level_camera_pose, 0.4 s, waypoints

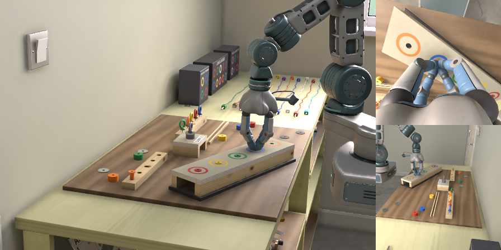R 206 527 1640, -1 100 0, -79 -1 -61, 0, tips 0 -8 158, 11 0 158, 0 9 158, -10 0 158. Base. Camera 614, 1 28 96, 100 -3 0
R552632660499600500421499439000t500500500i500500500m500500500r500500500 B500500500

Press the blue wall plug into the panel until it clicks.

R552635660500600500421500438000t500524482i465500470m500464469r538500469
